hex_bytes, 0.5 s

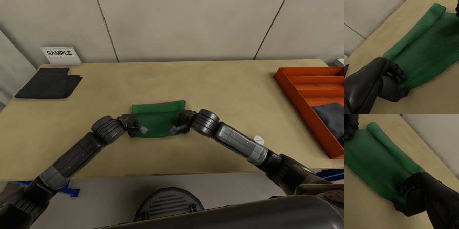R 55 570 337, -3 100 1, -31 -1 95, 20, tips 14 29 125, 21 63 126, 4 63 125, -13 64 121, -28 64 109. L -171 569 320, 2 100 1, -4 1 -100, 20, tips 15 -28 125, 21 -63 126, 4 -63 125, -13 -61 122, -28 -65 109. Base. Head -8 52. Camera 586, 0 81 59, 100 0 0

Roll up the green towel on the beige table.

8038067FC800800800FFF8008598038017897FA80179C8058007B280180A79D8008017F980A800800800FFF8097A17F58028757F780085D7FF7FF8768027FD87B801800800800800800
